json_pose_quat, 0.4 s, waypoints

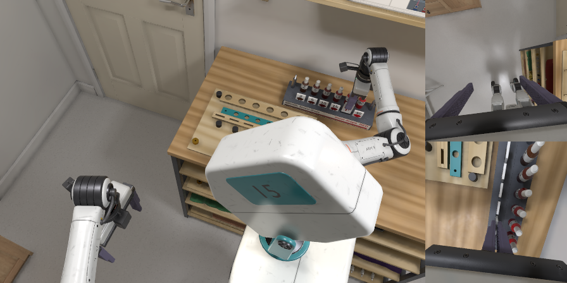R -56 -716 84, 0 0 -100, 2 -100 0, 5. L 432 86 307, 0 0 -100, 0 -100 0, 128. Base. Camera 128 234 1172, 19 -47 -86, -93 -38 0
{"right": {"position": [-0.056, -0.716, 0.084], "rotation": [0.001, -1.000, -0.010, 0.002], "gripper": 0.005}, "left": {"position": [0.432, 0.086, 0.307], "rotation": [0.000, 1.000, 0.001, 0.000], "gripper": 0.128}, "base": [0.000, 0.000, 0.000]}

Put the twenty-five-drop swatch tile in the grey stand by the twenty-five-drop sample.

{"right": {"position": [-0.055, -0.715, 0.078], "rotation": [-0.001, -1.000, -0.008, 0.000], "gripper": 0.000}, "left": {"position": [0.432, 0.086, 0.306]}}
